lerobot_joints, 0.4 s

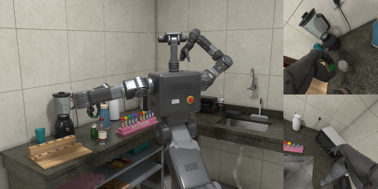R joints 126 64 -72 102 -88 106 -142, 391 -328 540, 0 0 -100, 100 0 0, 96, tips 15 -12 123, 21 106 124, 4 106 125, -13 107 122, -28 104 102. L joints 42 78 -47 126 43 -94 93, 387 411 180, 0 0 -100, -64 -76 0, 19, tips 15 -30 124, 24 -63 125, 6 -64 125, -10 -43 56, -22 -42 51. Torso joints 330. Base. Camera -1383 805 681, 90 -39 -19, -40 -92 -1
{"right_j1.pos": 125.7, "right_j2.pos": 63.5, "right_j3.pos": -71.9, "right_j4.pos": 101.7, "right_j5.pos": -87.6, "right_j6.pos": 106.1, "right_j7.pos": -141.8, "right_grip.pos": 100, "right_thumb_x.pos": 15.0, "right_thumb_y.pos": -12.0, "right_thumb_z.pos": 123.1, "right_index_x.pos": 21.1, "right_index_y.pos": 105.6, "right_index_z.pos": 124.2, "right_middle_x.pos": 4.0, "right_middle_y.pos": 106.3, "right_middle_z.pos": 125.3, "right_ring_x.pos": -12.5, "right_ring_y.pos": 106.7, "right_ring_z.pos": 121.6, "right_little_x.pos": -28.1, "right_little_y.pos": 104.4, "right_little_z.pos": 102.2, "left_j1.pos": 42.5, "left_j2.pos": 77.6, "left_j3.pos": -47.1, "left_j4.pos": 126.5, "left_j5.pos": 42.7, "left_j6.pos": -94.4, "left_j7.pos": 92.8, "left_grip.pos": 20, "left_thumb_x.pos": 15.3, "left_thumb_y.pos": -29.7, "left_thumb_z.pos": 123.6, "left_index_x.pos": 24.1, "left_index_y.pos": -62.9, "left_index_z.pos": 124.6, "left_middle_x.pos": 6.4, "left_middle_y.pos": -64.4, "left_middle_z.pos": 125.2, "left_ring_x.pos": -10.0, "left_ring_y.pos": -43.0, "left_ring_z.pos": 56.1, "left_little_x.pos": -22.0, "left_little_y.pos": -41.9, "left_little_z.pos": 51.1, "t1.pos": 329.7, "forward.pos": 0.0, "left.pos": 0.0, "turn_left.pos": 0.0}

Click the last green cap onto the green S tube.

{"right_j1.pos": 125.6, "right_j2.pos": 63.7, "right_j3.pos": -71.9, "right_j4.pos": 101.8, "right_j5.pos": -87.6, "right_j6.pos": 106.0, "right_j7.pos": -141.7, "right_grip.pos": 100, "right_thumb_x.pos": 14.9, "right_thumb_y.pos": -12.0, "right_thumb_z.pos": 123.1, "right_index_x.pos": 21.1, "right_index_y.pos": 105.6, "right_index_z.pos": 124.3, "right_middle_x.pos": 3.9, "right_middle_y.pos": 106.3, "right_middle_z.pos": 125.3, "right_ring_x.pos": -12.6, "right_ring_y.pos": 106.7, "right_ring_z.pos": 121.6, "right_little_x.pos": -28.2, "right_little_y.pos": 104.3, "right_little_z.pos": 102.2, "left_j1.pos": 51.9, "left_j2.pos": 55.9, "left_j3.pos": -53.1, "left_j4.pos": 122.1, "left_j5.pos": 35.5, "left_j6.pos": -104.3, "left_j7.pos": 87.1, "left_grip.pos": 4, "left_thumb_x.pos": 17.3, "left_thumb_y.pos": -48.7, "left_thumb_z.pos": 117.7, "left_index_x.pos": 22.1, "left_index_y.pos": -55.9, "left_index_z.pos": 122.6, "left_middle_x.pos": 5.6, "left_middle_y.pos": -54.5, "left_middle_z.pos": 120.3, "left_ring_x.pos": -10.1, "left_ring_y.pos": -43.2, "left_ring_z.pos": 56.1, "left_little_x.pos": -21.6, "left_little_y.pos": -41.9, "left_little_z.pos": 51.0, "t1.pos": 330.8, "forward.pos": -0.1, "left.pos": 0.1, "turn_left.pos": 0.0}
